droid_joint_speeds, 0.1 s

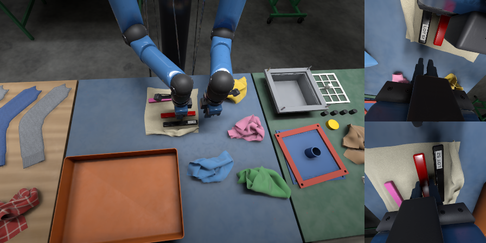R joints -36 10 92 0 -103 -61, 419 33 29, 0 0 -100, 99 12 0, 21. L joints -10 1 110 0 -111 -73, 427 156 61, 0 0 -100, -99 -13 0, 13. Torso joints 706. Base. Camera 738 10 704, -39 5 -92, 0 100 6

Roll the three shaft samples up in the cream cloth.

[0.00, 0.02, -0.14, 0.00, 0.12, 0.00, 1.00, 0.00, 0.00, 0.00, 0.00, 0.00, 0.00, 0.87, 0.000, 0.000, 0.000, 0.00]
